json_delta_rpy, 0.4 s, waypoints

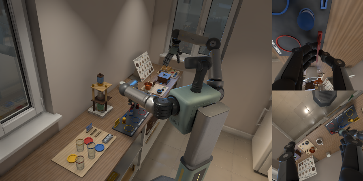R 525 -195 562, 0 0 -100, 0 100 0, 126, tips 0 -75 145, 23 74 147, 0 74 147, -23 74 147. L 683 67 80, 26 -17 -95, 83 55 13, 0, tips 0 9 144, 23 -6 147, 0 -7 146, -23 -7 146. Base. Camera -645 906 1198, 72 -47 -52, -50 -86 9

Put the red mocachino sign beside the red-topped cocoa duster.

{"right": {"position": {"x": 0.1, "y": 0.4, "z": -0.3}}, "left": {"position": {"x": 9.5, "y": 8.4, "z": 0.0}, "rotation": {"roll": -5.8, "pitch": 8.5, "yaw": -0.4}, "thumb": {"thumb_x": 0.0, "thumb_y": -23.0, "thumb_z": -13.0}, "index": {"index_x": 0.0, "index_y": 14.5, "index_z": -6.8}, "middle": {"middle_x": 0.0, "middle_y": 11.9, "middle_z": -5.6}, "ring": {"ring_x": 0.0, "ring_y": 13.8, "ring_z": -6.8}}, "base": {"forward": 0.2, "left": -0.5, "turn_left": 0.0}}
